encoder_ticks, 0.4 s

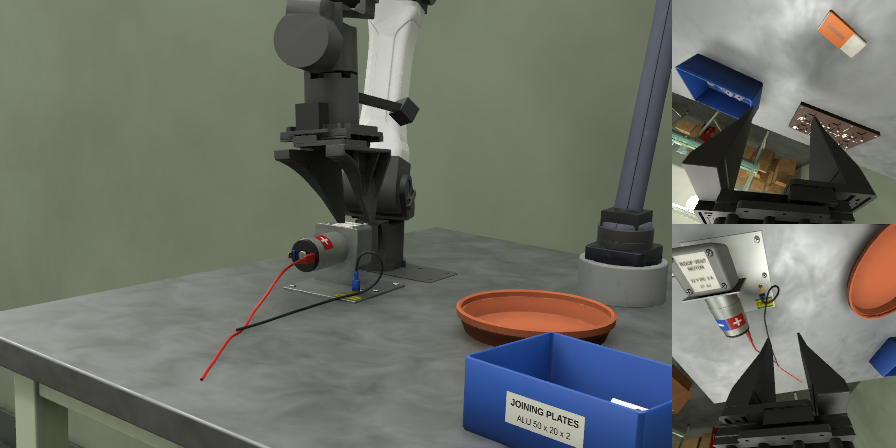R joints 19 -16 122 65 84 14, 236 -212 904, 11 15 -98, -10 99 13, 35. L joints -15 -4 110 56 71 -14, 349 329 918, 36 -24 -90, 9 97 -23, 75. Camera 1210 485 1118, -79 -59 -19, -60 80 2
2259,1867,3434,2790,3005,2203,35,1880,2005,3298,2687,2854,1883,75

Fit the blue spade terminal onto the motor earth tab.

done
